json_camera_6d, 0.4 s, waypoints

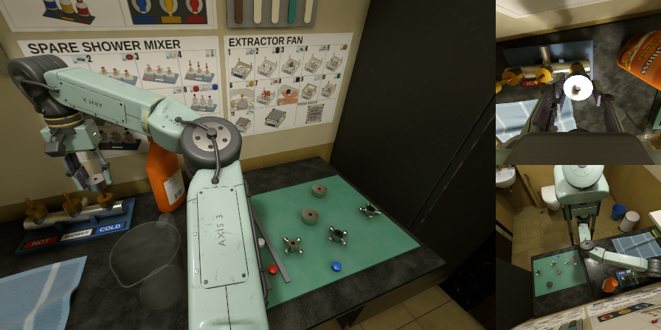R -386 34 545, 0 83 56, 98 -11 15, 45. Base. Head -13 34. Camera 488, 0 -82 -57
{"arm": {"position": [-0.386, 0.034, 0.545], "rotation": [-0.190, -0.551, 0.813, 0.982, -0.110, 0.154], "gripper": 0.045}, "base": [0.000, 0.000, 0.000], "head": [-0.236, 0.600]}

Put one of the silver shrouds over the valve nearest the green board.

{"arm": {"position": [-0.389, 0.043, 0.554], "rotation": [-0.187, -0.557, 0.809, 0.982, -0.106, 0.155], "gripper": 0.039}, "base": [0.000, 0.000, 0.000], "head": [-0.233, 0.600]}
